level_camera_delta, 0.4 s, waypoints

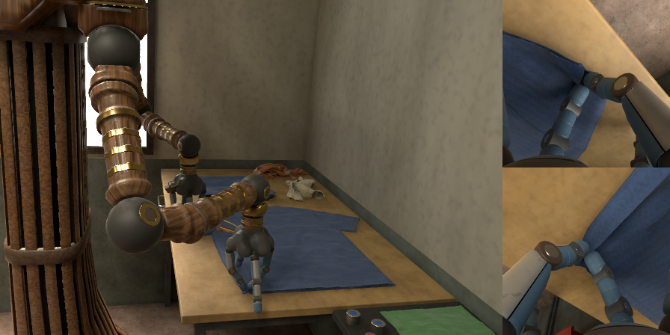R 33 664 1195, -1 100 1, 98 1 22, 0, tips 0 -9 180, 125 0 173, 0 10 179, -125 0 173. L -198 663 1658, 0 100 0, -97 0 -23, 0, tips 0 9 180, 128 0 171, 0 -9 180, -128 0 171. Base. Camera 1484, 2 26 97, 100 -7 0

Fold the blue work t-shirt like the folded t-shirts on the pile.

R501502500500500500500t500534475i491500503m500457462r506500503 L501498500500500500500t500466475i494500504m500546460r506500504 B500500500
